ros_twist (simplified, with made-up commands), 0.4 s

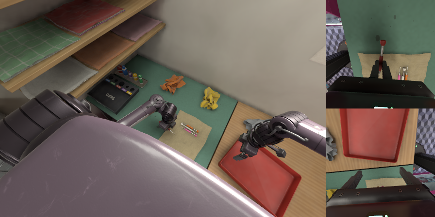R 460 -182 182, 0 0 -100, -100 0 0, 110. L 383 196 72, 0 0 -100, 100 -10 0, 9. Base. Head 35 59. Camera 111 38 839, 41 29 -86, 57 -82 0

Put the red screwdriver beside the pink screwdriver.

right_twist: {linear: {x: 0.000, y: 0.000, z: 0.000}, angular: {x: 0.00, y: 0.00, z: 0.00}}
right_gripper: {position: 0.110}
left_twist: {linear: {x: 0.094, y: -0.151, z: -0.015}, angular: {x: 0.01, y: -0.01, z: 0.12}}
left_gripper: {position: 0.007}
cmd_vel: {linear: {x: 0.000, y: 0.000}, angular: {z: 0.000}}
head: {pan: 0.00, tilt: 0.00}
